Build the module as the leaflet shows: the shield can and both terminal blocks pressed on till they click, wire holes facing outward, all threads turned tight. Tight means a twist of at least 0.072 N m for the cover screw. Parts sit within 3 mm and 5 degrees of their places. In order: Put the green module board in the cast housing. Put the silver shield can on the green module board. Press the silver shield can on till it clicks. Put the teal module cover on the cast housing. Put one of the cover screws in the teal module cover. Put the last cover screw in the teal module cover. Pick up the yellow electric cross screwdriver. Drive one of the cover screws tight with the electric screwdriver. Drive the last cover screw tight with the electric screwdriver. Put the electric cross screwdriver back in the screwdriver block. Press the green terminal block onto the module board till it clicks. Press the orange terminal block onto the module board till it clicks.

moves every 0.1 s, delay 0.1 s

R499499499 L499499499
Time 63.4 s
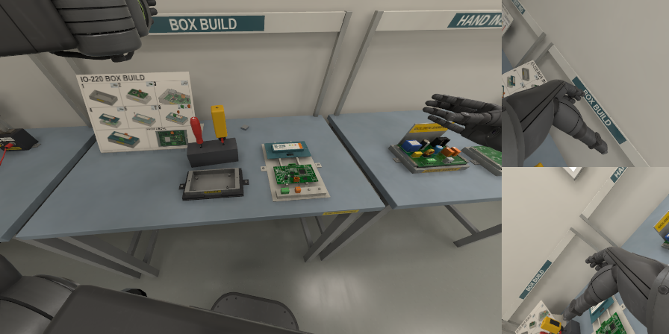C548 R594540325412498548547510587081t513490603i518589604m503590605r489590602l476588586e617593230 L463503364554501584584496446081t513510603i518411604m503411605r489410602l476412586e394510280

B501505498
B505517491
B509532483
L493502502 B513544477
B514551475
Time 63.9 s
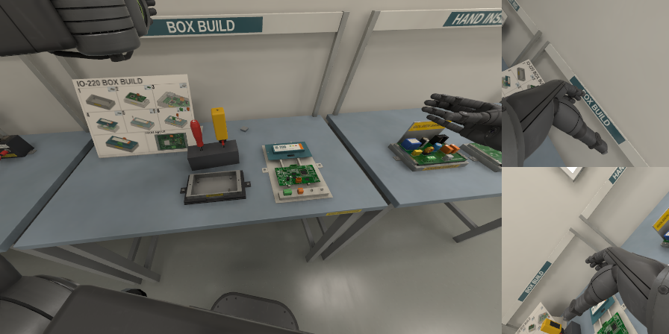C548 R593540325412498548547510587081t513490603i518589604m503590605r489590602l476588586e618593232 L462503364554501584584497446081t513510603i518411604m503411605r489410602l476412586e394510279

R497499500 B514551475
B512544478
B509531484
B505515492
hold
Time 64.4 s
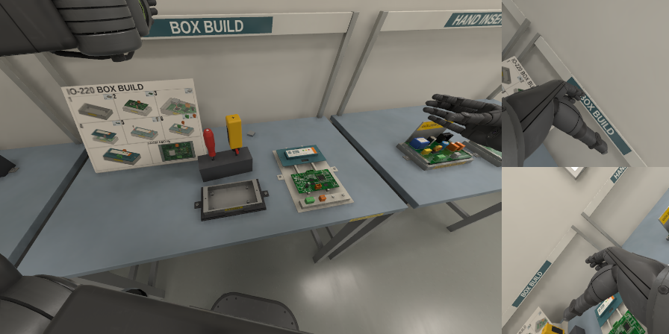C548 R595539325412499548548510587081t513490603i518589604m503590605r489590602l476588586e620593229 L463503364554501584584496446081t513510603i518411604m503411605r489410602l476412586e397510278

hold
hold
hold
hold
hold
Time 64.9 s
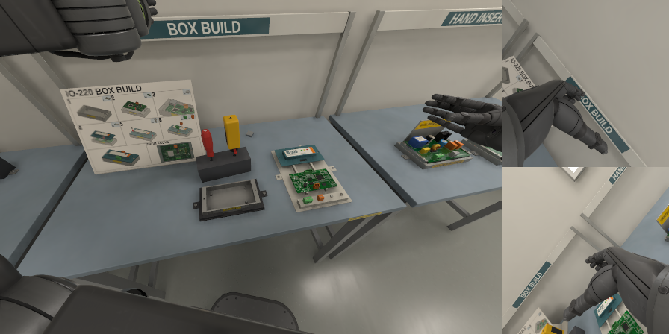C548 R594540325412498548547510587081t513490603i518589604m503590605r489590602l476588586e617593231 L463503364554501584584496446081t513510603i518411604m503411605r489410602l476412586e394510280

hold
hold
hold
Ri499500500m500489500r500496501
Ri497500500m500467492r500476499l501487505
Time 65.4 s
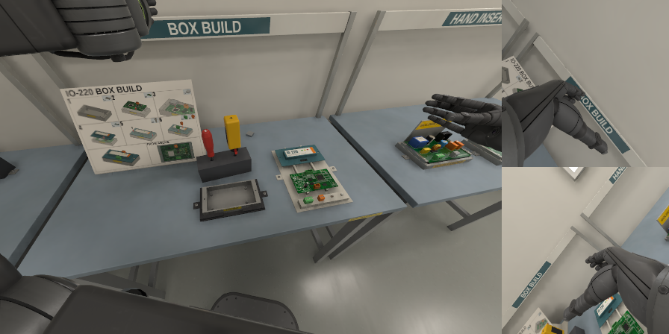C548 R594540325412498548547510587081t513490603i518589604m503589605r489590602l476588586e617593230 L463503364554501584584496446081t513510603i518411604m503411605r489410602l476412586e394510280

Ri496500500m501452473r501449481l504461502
Ri496500500m502461461r502450459l506447481
Rm502480466r503471456l505460461
Rl503483465
hold
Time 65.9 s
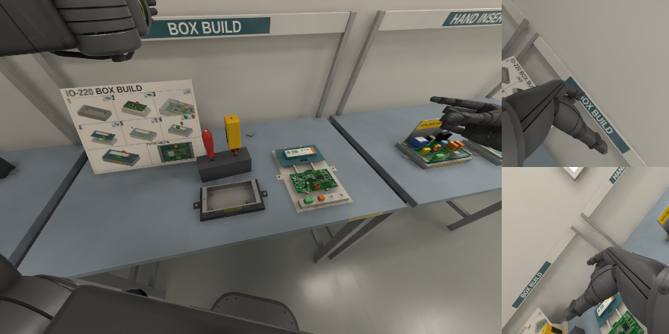C548 R594540325412498548547510587061t513490603i513588604m505537566r492533561l482531562e617593230 L463503364554501584584496446081t513510603i518411604m503411605r489410602l476412586e394510280

Rl500502495
R495501503500501498500t500504501i500496501r500500499l500501497
R484506512500504494500t500510501i500490501
R472516524498508487500t500512501i500488501
R460530533495514478500t500513500i500491499e507485515
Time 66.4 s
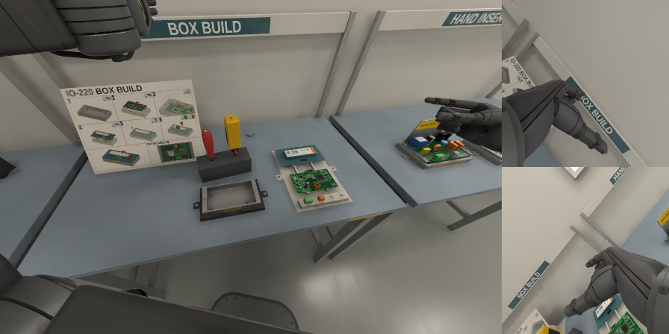C548 R592541327413502550550509586050t513496605i513580606m506536563r491534556l482533551e618592231 L463503364554501584584496446081t513510603i518411604m503411605r489410602l476412586e394510280

R455542537492519471500t500512500i500492499e502488528
R454549536487523465500t500505500i500497500e495494544
R460546530485524466500t501523497i501477497m500500498r500500498l501500498e488497554
R470535521486520473500t500503500i500497500m499500500r501500500l501500500e489493549
R480524512488516481500t501517497i502483497m500500499r500500499l501500499e492489539
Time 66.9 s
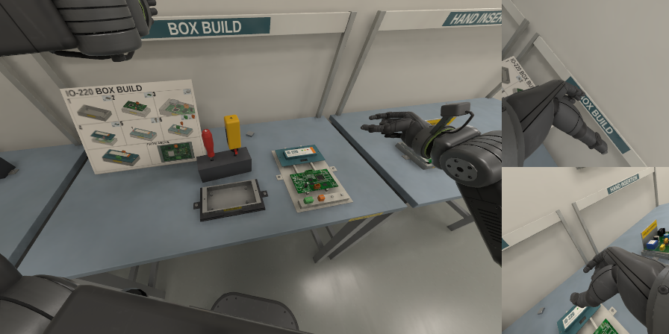C548 R576560343438543566572497570020t513517604i513561605m505537562r491534555l482533549e618589243 L463503364554501584584496446081t513510603i518411604m503411605r489410602l476412586e394510280

R485518507490512486500t499492501i499509501m500500501r500500501l500500501e494487531
R485515506490509488500e504469526
R484515506490508489500i499510501e514442522
R486516506490508490500t500496500e518416519
R490518505489509491500e513405518
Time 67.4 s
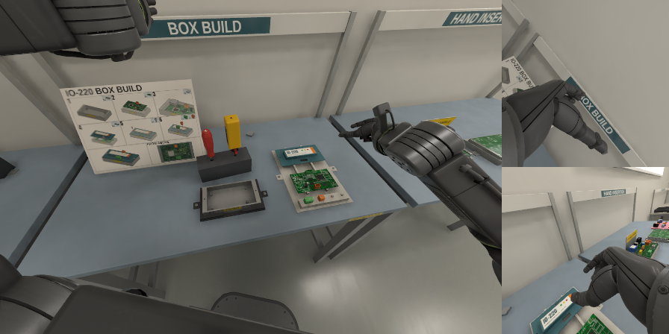C548 R569568347459563566581491559028t512512605i513567605m505536562r492533556l482533550e618579256 L463503364554501584584496446081t513510603i518411604m503411605r489410602l476412586e394510280

R494519504488510492500e501404520 Le501501501
R496519503486511493500e489410522
R497518503486511492500e479420524
R496517503486510492500e470430526
R492522504483512491500e457436533
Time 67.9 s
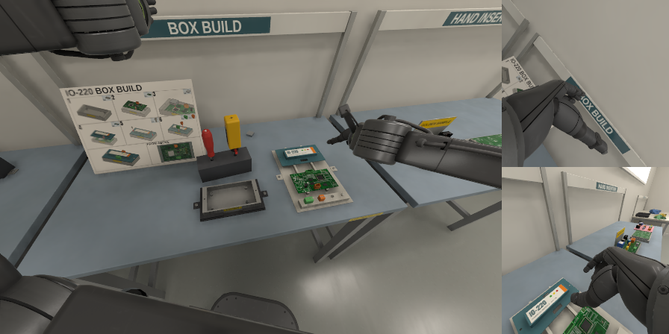C548 R566577349474577559587492549028t512511604i513567605m505536563r492534556l482533550e618543265 L463503363554501584584496446081t513510603i518411604m503411605r489410602l476412586e394510280

R485536505475517490500e434440547
R479547506469521490500e417454555
R476552505467522492500e415475554
R477549503471519495500e426495544
R480542501478514498500e443506533
